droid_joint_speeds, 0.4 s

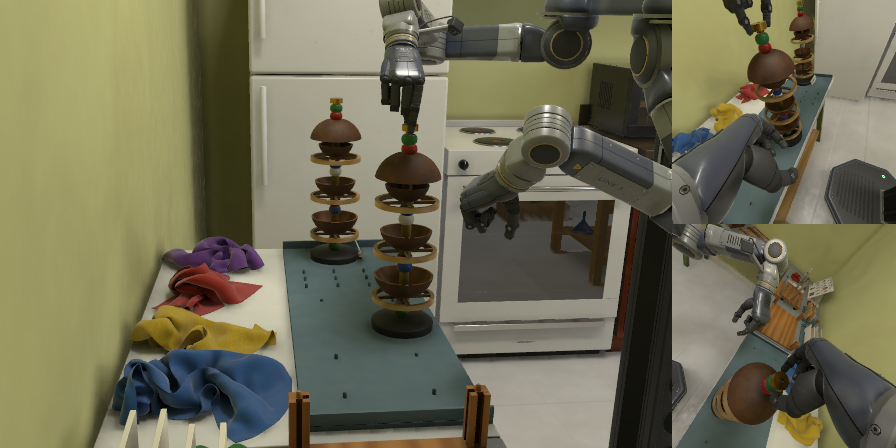R joints 19 90 -74 82 101 -71 -22, 471 54 404, 0 0 -100, 10 99 0, 20, tips 15 22 124, 15 72 126, 6 44 74, -10 40 65, -22 40 58. L joints 86 37 -72 108 81 -96 -23, 354 217 253, -29 -31 -91, -72 70 0, 19, tips 15 -23 125, 16 -71 125, 6 -43 74, -10 -40 66, -22 -39 60. Torso joints 737. Base. Camera 747 1347 601, -11 -95 -28, -99 11 1

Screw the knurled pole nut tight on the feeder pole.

[-0.24, -0.06, 0.12, -0.49, 0.32, -0.48, -1.05, 0.79, 0.000, 0.000, 0.000, 0.000, 0.000, 0.000, 0.000, 0.000, 0.000, 0.000, 0.000, 0.000, 0.002, -0.003, 0.004, 0.01, -0.01, -0.01, 0.01, -0.01, 0.00, -0.01, 0.80, 0.000, 0.000, 0.000, 0.000, 0.000, 0.000, 0.000, 0.000, 0.000, 0.000, 0.000, 0.000, 0.000, 0.000, 0.000, 0.004, 0.000, 0.000, 0.000]
